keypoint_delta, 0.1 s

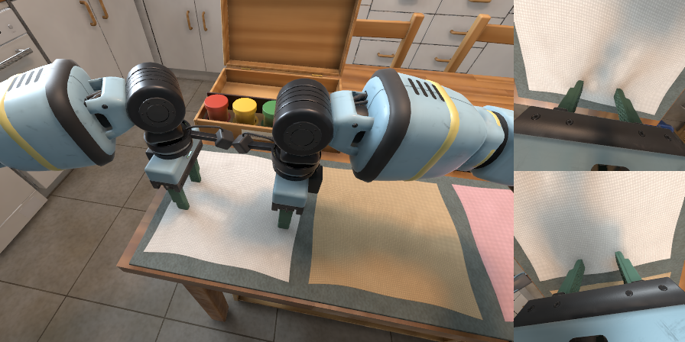R 55 389 238, 0 100 0, 19 0 98, 57. L -135 389 278, 0 100 -1, -19 -1 -98, 57. Base. Head 0 50. Camera 408, 0 77 64, 100 0 0

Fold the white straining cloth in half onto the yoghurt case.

R500503500 L500504500 B500500500
